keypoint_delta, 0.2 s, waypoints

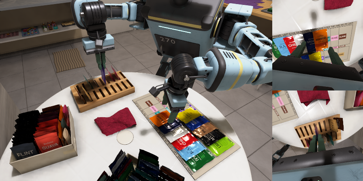R -145 383 590, -1 100 -3, -89 -2 -46, 5. L 122 486 430, -9 99 8, -14 -9 99, 76. Base. Camera 570, 0 66 75, 100 0 0

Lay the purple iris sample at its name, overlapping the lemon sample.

R532487485515498473503499480 L521477465500480533442499537 B500500500
